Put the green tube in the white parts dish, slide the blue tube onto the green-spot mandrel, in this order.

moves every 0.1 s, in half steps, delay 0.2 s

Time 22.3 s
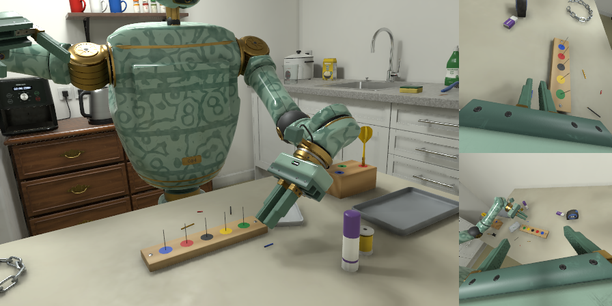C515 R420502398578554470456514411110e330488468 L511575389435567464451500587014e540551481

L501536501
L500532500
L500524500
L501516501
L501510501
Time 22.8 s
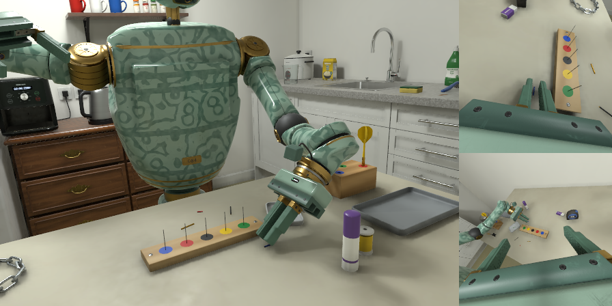C515 R420502398578555470456514411110e330488468 L511583389436567463451500587014e538553481

hold
hold
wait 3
L500502500500500500486
hold
hold
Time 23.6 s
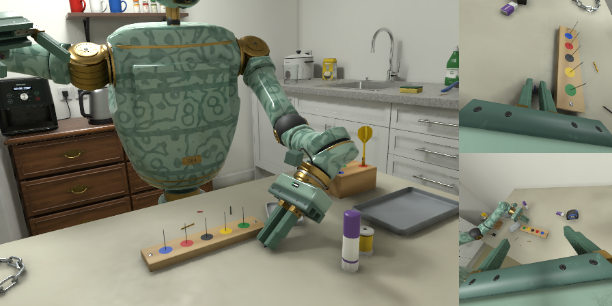C515 R420502398578554470456514411110e330488468 L511584389436567463451500587007e538553482

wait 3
L499498501
L500494503
L501486501
L500480500
L500478500510492504500
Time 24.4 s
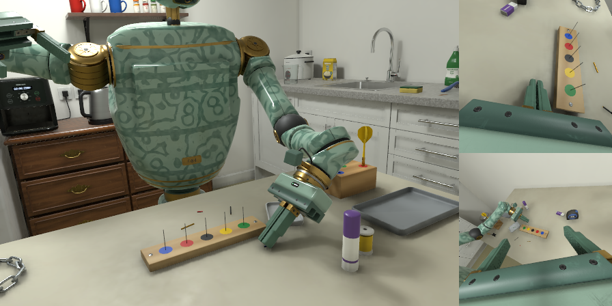C515 R420502398578555470456514411110e330488468 L511583389436567463451500587002e538553482

L500480500527478513500
L500482500542468520500
L497482503552460524500
L496480507558454524500
L494478511564450524500
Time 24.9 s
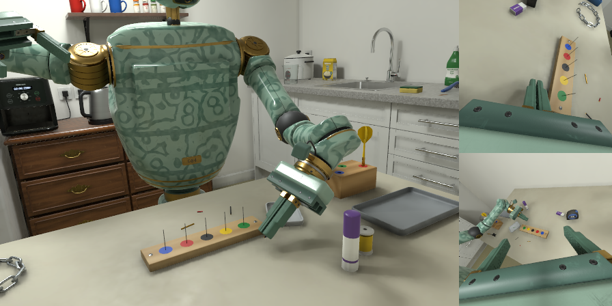C515 R421502398578554470456514411110e330488468 L511578389435569467437475573002e539549479

L492478514566448524500
L490482518566448521500
L490480521566446521500
L487482524568444520500
L486484525568446517500
